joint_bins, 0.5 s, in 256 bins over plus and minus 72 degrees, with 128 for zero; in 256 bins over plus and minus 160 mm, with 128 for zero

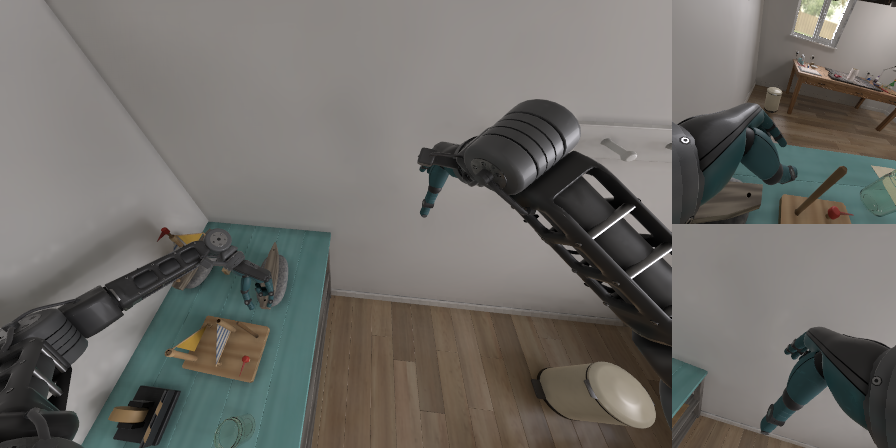R joints 87 26 -65 95 -124 85 -124, 608 -22 531, 9 12 -99, 98 15 10, 96, tips 15 -12 123, 21 106 124, 4 106 125, -13 107 122. L joints 10 63 -31 89 119 -81 -44, 342 315 173, -64 -35 -68, -50 87 3, 21, tips 15 -21 125, 15 -71 126, 6 -43 75, -10 -40 66. Torso joints 599. Base. Camera 229 27 855, 56 22 -80, 37 -93 0

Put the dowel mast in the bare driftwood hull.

128 128 128 128 128 128 128 255 128 128 128 128 128 128 128 128 128 128 128 128 122 125 127 116 132 118 115 55 128 128 128 128 128 128 128 128 128 128 128 128 128 128 128 128
